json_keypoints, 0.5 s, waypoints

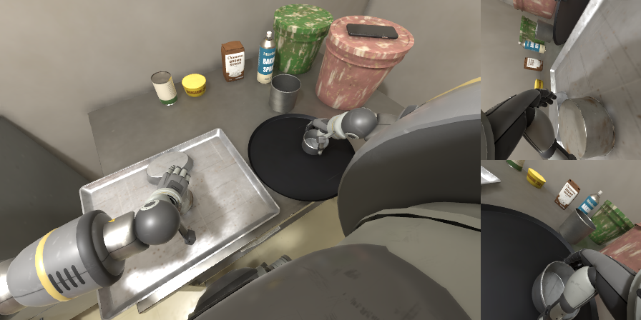R 436 -465 41, 0 0 -100, 95 -31 0, 77, tips 12 -9 104, 17 80 105, 3 81 105, -11 78 102, -23 75 92. L 483 7 66, 43 33 -84, -60 80 0, 81, tips 12 23 96, 17 -103 96, 3 -101 99, -11 -103 95, -24 -97 79. Camera 199 -36 563, 47 -29 -83, -52 -86 0
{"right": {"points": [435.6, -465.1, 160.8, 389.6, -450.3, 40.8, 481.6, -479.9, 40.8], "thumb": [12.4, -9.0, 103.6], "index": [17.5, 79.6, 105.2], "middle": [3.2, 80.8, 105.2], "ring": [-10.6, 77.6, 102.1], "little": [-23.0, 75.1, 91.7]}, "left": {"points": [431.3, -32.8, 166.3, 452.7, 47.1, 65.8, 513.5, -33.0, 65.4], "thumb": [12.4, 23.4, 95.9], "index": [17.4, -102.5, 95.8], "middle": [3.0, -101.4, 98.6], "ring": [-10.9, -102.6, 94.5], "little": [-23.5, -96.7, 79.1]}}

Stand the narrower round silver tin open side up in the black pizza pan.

{"right": {"points": [434.8, -465.0, 159.7, 387.4, -449.6, 39.6, 482.7, -480.3, 39.8], "thumb": [12.5, -14.5, 100.8], "index": [17.5, 85.6, 105.2], "middle": [3.1, 87.9, 105.2], "ring": [-10.6, 84.6, 102.0], "little": [-23.1, 81.1, 89.5]}, "left": {"points": [432.0, -32.3, 132.3, 453.0, 46.6, 31.0, 514.5, -33.0, 31.6], "thumb": [12.3, 18.1, 99.0], "index": [17.3, -92.8, 101.8], "middle": [3.1, -91.0, 104.7], "ring": [-10.8, -94.2, 100.3], "little": [-23.4, -88.6, 85.3]}}
